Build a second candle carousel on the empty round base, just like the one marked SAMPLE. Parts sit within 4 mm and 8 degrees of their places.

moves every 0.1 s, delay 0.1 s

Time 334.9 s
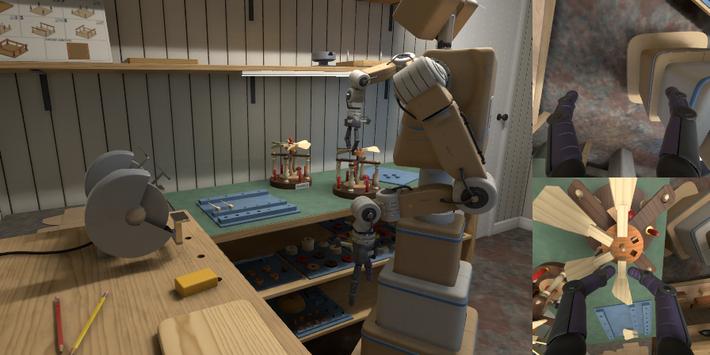C514 R598568650495600495525496403022t500480646i500519646e652478650 L567640478500600500556500583126t500575646i500426647e625562454

R500495498
R499489498
R498481498500504500500
R496475498500511500500
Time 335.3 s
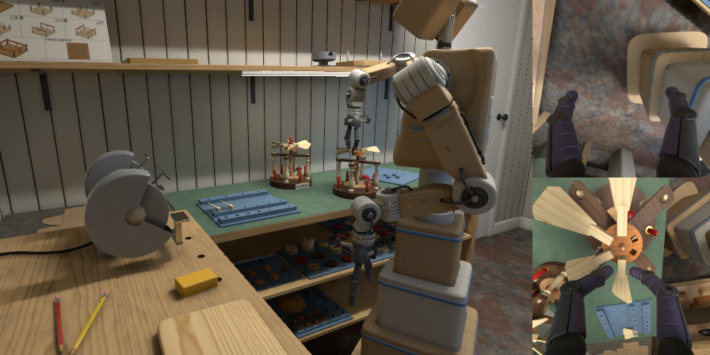C514 R598565650495600495524496403023t500480646i500520646e652476649 L567640478500600500556500583126t500575646i500426647e625562454

R494473498501519499500
R492472497501527499500
R491472497501531499500e492484491
R490471497500531499500e491481489
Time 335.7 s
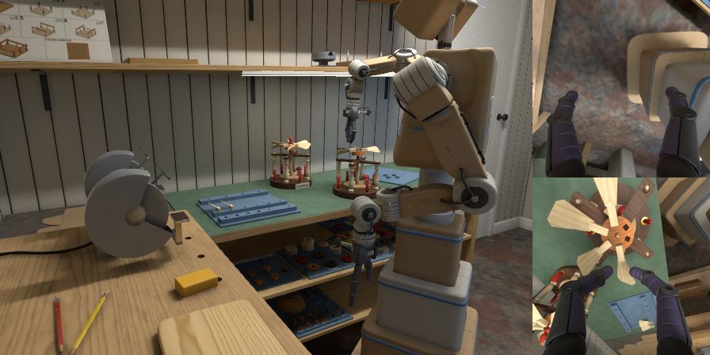C514 R595555649494600497494497400023t500480646i500520646e651471647 L567640478500600500556500583126t500575646i500426647e625562454

R491472497500523499500e489480487
R491474498500512499500e490481487
R493481498e492485489
hold
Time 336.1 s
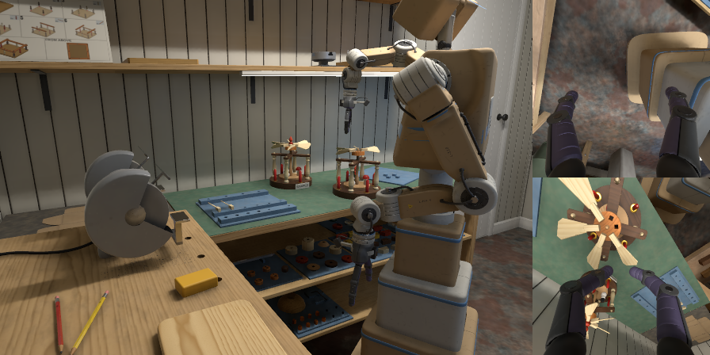C514 R591545649495600499467497405023t500480646i500520646e647464642 L567640478500600500556500583126t500575646i500426647e625562453

R500497499
hold
hold
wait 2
B504502506
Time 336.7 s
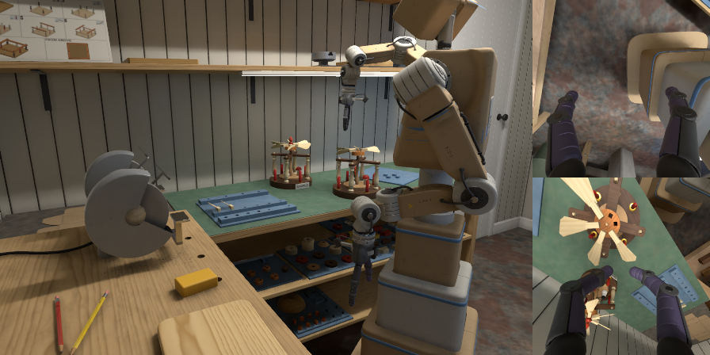C514 R591543649495600499468497405023t500480646i500520646e647463642 L567640478500600500556500583126t500575646i500426647e625562453

B512507518
B521514531
B529520543
B536524554
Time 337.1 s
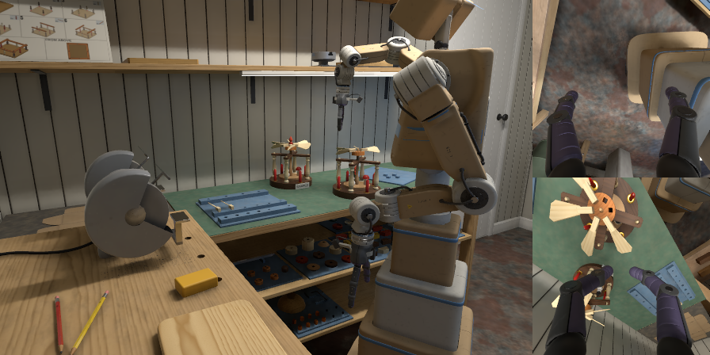C514 R576543646495600498474497404023t500480646i500520646e627463642 L563640474500600500550500586126t500575646i500426647e621562453

B541528562
B545531569
B547533572
B547533572
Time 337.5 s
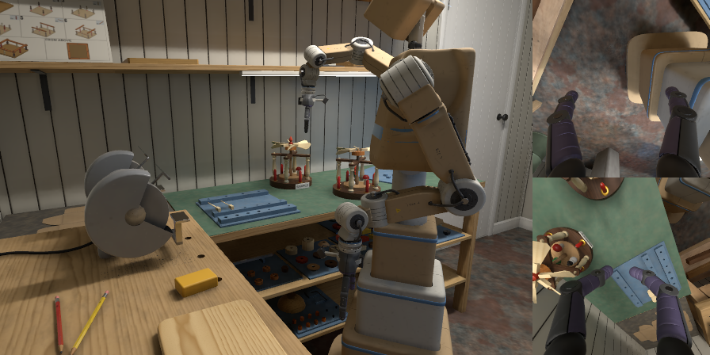C514 R534544633496600497491497400023t500480646i500520646e583463638 L551640461500600500534500594126t500575646i500426647e612562451

B546532569
B542528562
B535524553
B529520544
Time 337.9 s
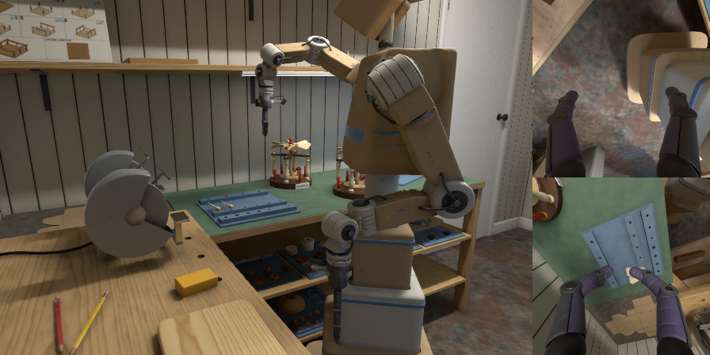C514 R492544611497600497510497401023t500480646i500520646e543463626 L542640445500600500516500599126t500575646i500426647e605562447

B522514533
B513508519
hold
hold
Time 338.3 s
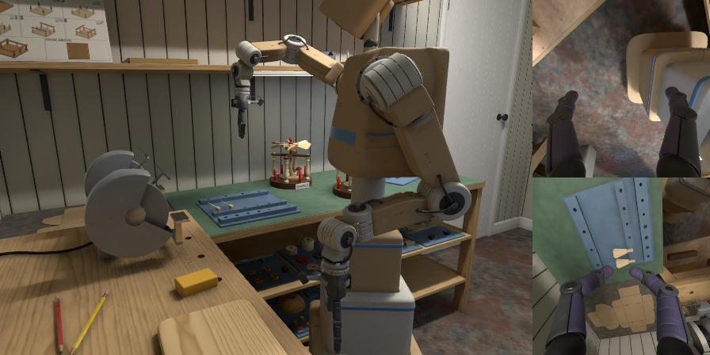C514 R476543599497600497518497402023t500480646i500520646e529463620 L539640438500600500508500600126t500575646i500426647e602562446

hold
hold
hold
hold
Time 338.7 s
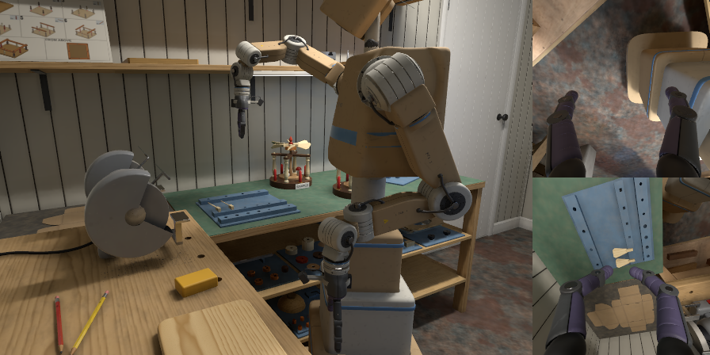C514 R477543599497600496518497402023t500480646i500520646e529463620 L539640438500600500508500600126t500575646i500426647e602562445

hold
hold
hold
hold
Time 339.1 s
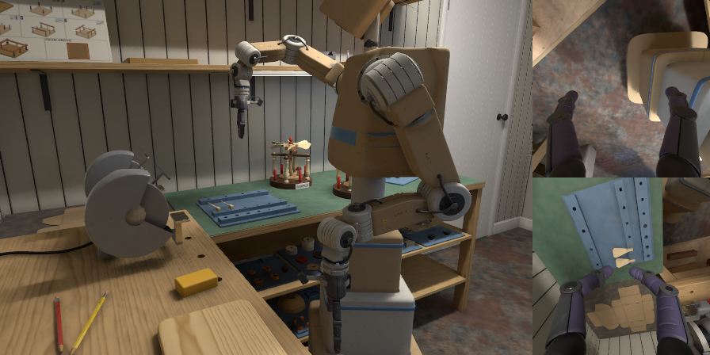C514 R477543599497600496518497402023t500480646i500520646e529463620 L539640438500600500508500600126t500575646i500426647e602562445

R499506497
R498516495500502500500
R496528493500509500500
R494536491501518500500
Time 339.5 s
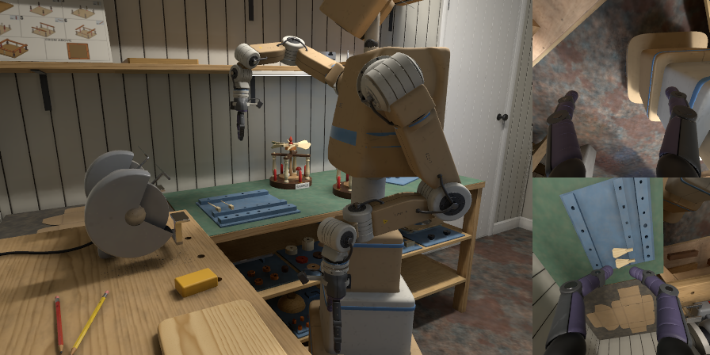C514 R476548598497600496516497401023t500480646i500520646e527467620 L539640438500600500508500600126t500575646i500426647e602562445

R493542490501527499500
R492542489500532499500
R493539490500533500500
R494538490501534500500
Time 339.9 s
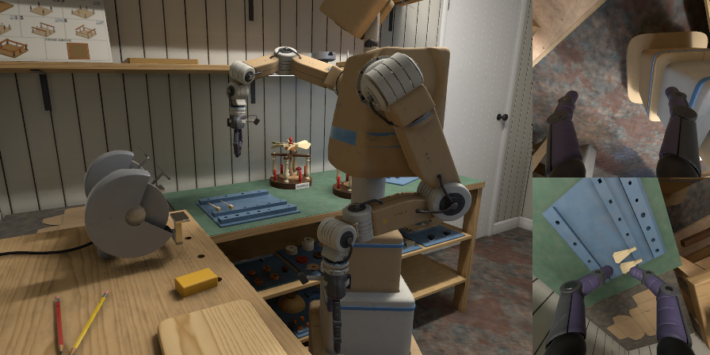C514 R472565594498600498478498403023t500480646i500520646e519478617 L539640438500600500508500600126t500575646i500426647e602562445

R494538491501534499500
R493538491500534499500e486526486
R493540491500534500500
R493540491500533500500
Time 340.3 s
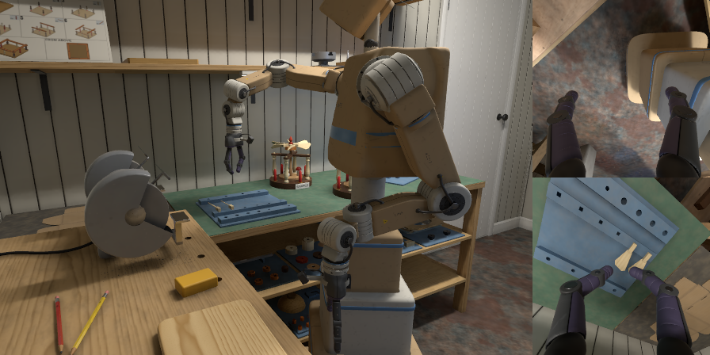C514 R469582591500600500435500424023t500480646i500520646e513490612 L539640438500600500508500600126t500575646i500426647e602562445

R493542490500529500500
R493540491500523500500
R494531492500514501500
R496521494
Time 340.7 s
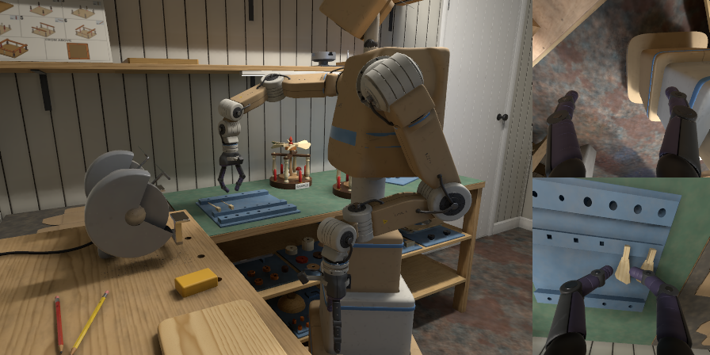C514 R466599587501600500411501454023t500480646i500520646e509503604 L539640438500600500508500600126t500575646i500426647e602562445

R499510497
hold
hold
hold
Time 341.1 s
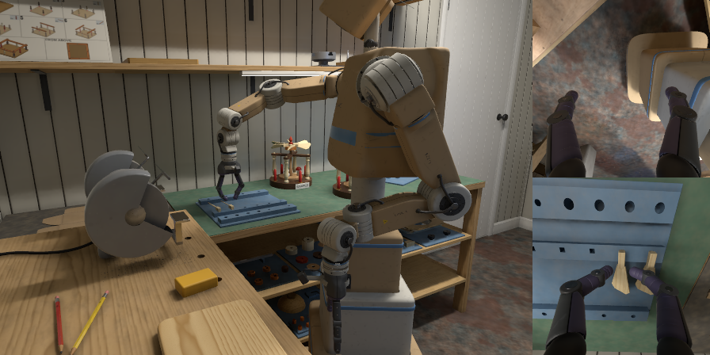C514 R465603586500600500410500456023t500480646i500520646e509505603 L539640438500600500508500600126t500575646i500426647e602562445

R500498499
hold
hold
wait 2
R501507500
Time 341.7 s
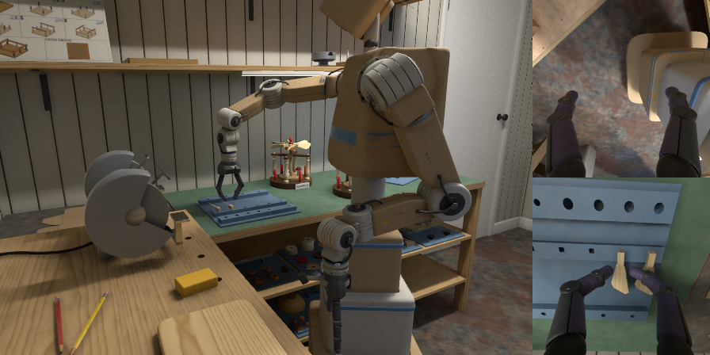C514 R465603586500600500410500456023t500480646i500520646e509505603 L539640438500600500508500600126t500575646i500426647e602562445

R501515500
R501518500499500500500
R501516500
R501509500
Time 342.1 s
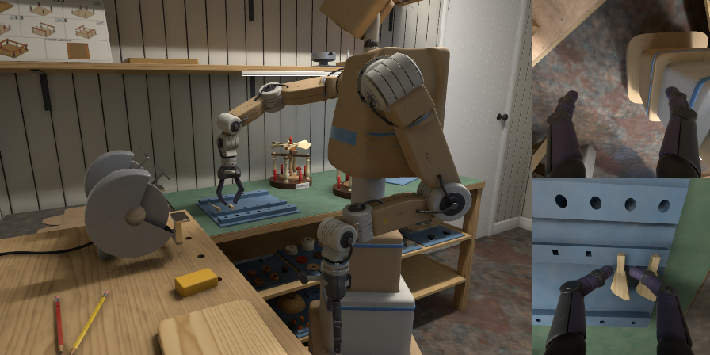C514 R465609587500600499410500456023t500480646i500520646e509510601 L539640438500600500508500600126t500575646i500426647e602562445

hold
hold
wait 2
Rt500505500i500496500
hold
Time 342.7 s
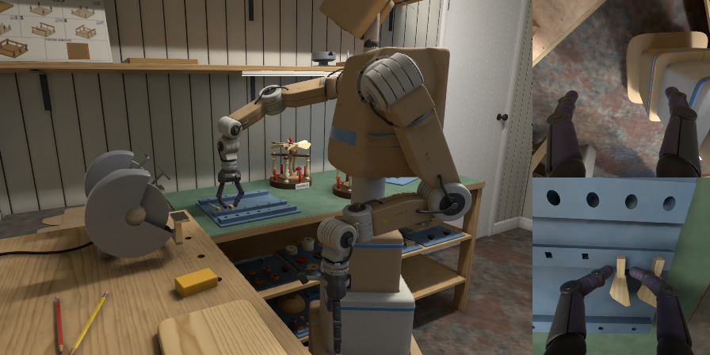C514 R465611587500600499410500456022t500481646i500519646e509511600 L539640438500600500508500600126t500575646i500426647e602562445

R502499500t500505500
Rt500505500i500496500
Rt500505500i500496500
Rt500505500
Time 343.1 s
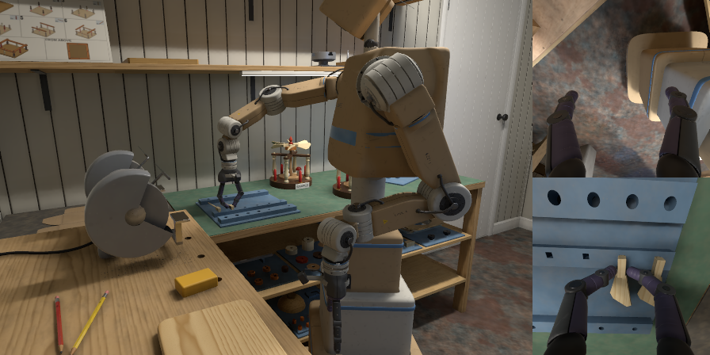C514 R465611587500600499410500456011t500487646i500515646e509511601 L539640438500600500508500600126t500575646i500426647e602562445

Rt500500501i500499500
Rt500507497i500489496
Rt500515492i500478489
Rt500521488i500470483
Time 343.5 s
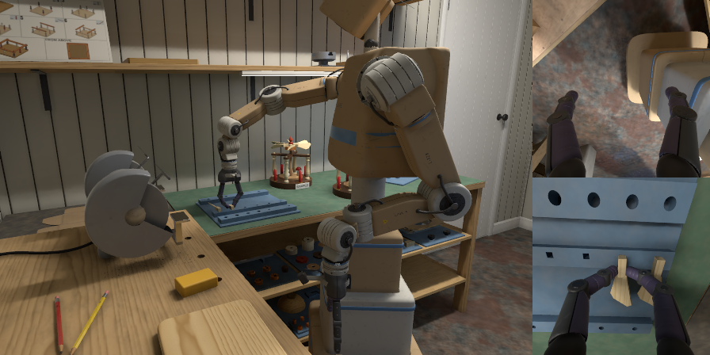C514 R465611587500600499410500456007t500489646i500513646e509511600 L539640438500600500508500600126t500575646i500426647e602562445

Rt500520489i500472484
Ri500472485
hold
hold
R501493499
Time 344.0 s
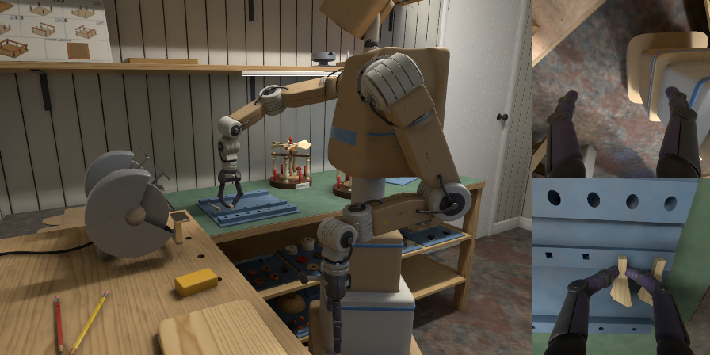C514 R465611587500600499410500456006t500490645i500512645e509511601 L539640438500600500508500600126t500575646i500426647e602562445

R501488499
R501485499
R500484500
R501482500
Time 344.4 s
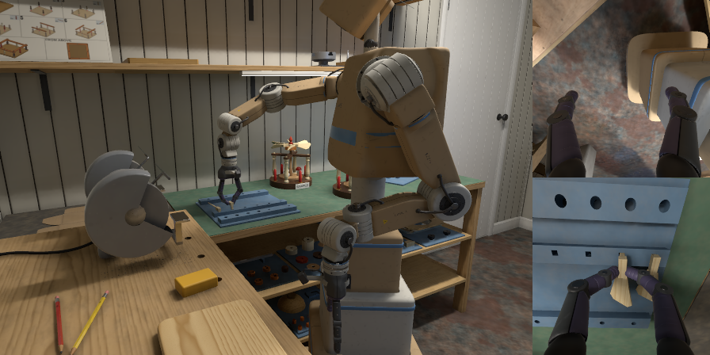C514 R465607586500600499410499456006t500490645i500512645e509508602 L539640438500600500508500600126t500575646i500426647e602562445

R501482500
R502488499
hold
hold
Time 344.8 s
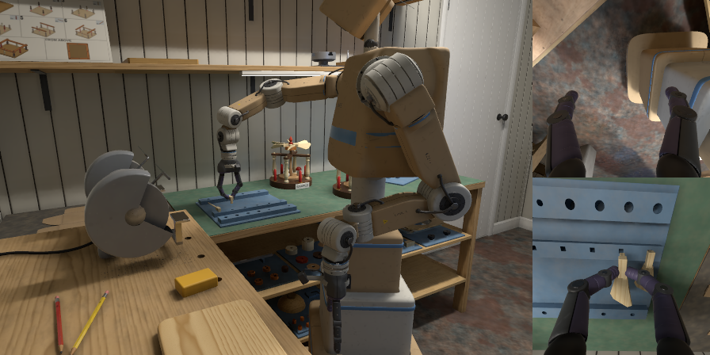C514 R465602586500600499410500456006t500490645i500512645e509505604 L539640438500600500508500600126t500575646i500426647e602562445

R501499500
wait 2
R503490501
R504480502500498500500e501484506
R506468504500490500500
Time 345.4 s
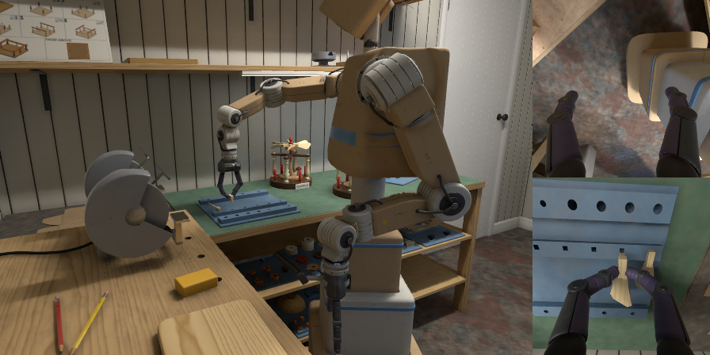C514 R466599587500600499411499455006t500490645i500512645e510502606 L539640438500600500508500600126t500575646i500426647e602562445

R508459505501480500500
R510454506501472500500
R510455506500468500500
R510456507500466500500
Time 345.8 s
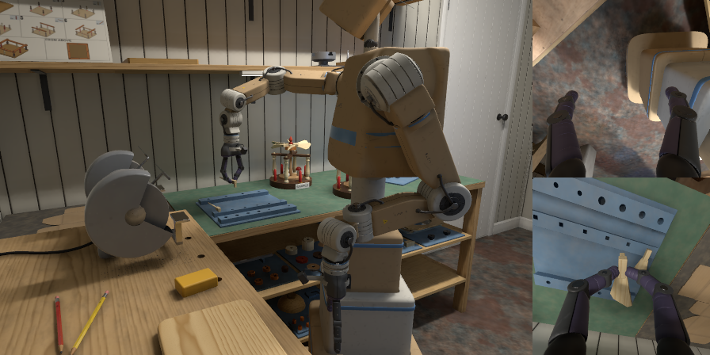C514 R469582589499600500432499427005t500490645i500512645e513489612 L539640438500600500508500600126t500575646i500426647e602562445

R509459506500466500500
R508461506500466500500e511470505
R509461506500466500500
R509461506500466500500
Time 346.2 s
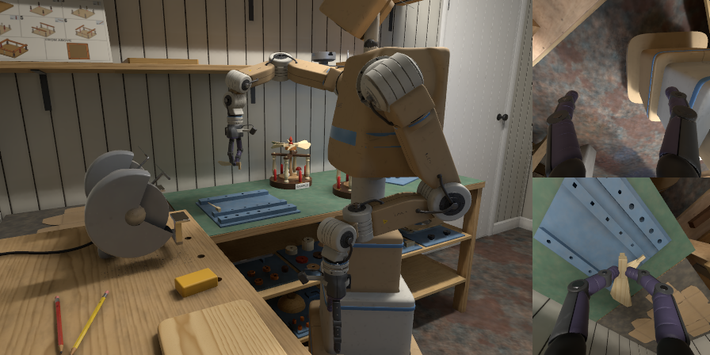C514 R472566592498600499474499403005t500490645i500512645e519476616 L539640438500600500508500600126t500575646i500426647e602562445

R509460506500466500500
R510459507500466500500
R510458508500466501500
R511455509500468500500
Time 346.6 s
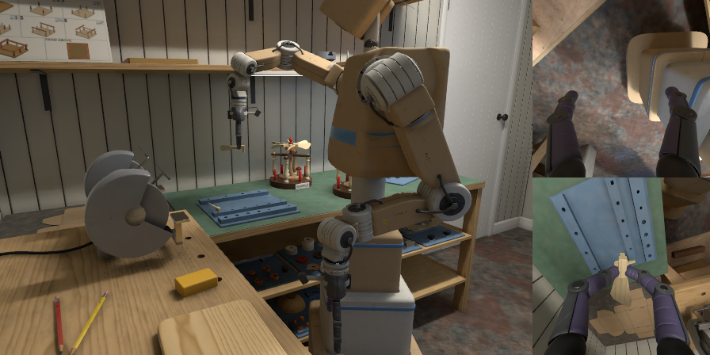C514 R475549596497600498523498403005t500490645i500512645e526466618 L539640438500600500508500600126t500575646i500426647e602562445

R511455509500472500500
R509462507500482500500e514477496
R507472505
R505485502
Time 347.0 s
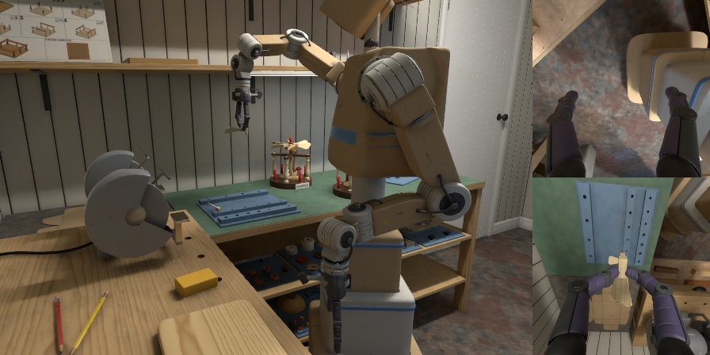C514 R479534599498600497548498412005t500490645i500512645e532457618 L539640438500600500508500600126t500575646i500426647e602562446

hold
hold
hold
B498499498
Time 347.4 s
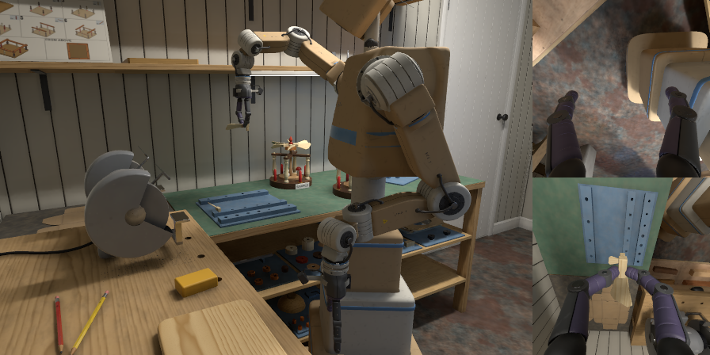C514 R479533599498600497548498412005t500490645i500512645e532456618 L539640438500600500508500600126t500575646i500426647e602562445

B491495493
R502498500 B481490486
B470484478
B460480471
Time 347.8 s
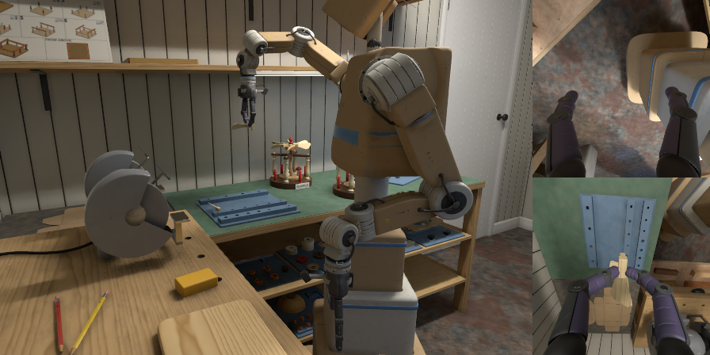C514 R490533605498600497544498410005t500490645i500512645e544456623 L544640442500600500512500599126t500575646i500426647e607562448

B452476465
B446474461
B442472458
B441471456
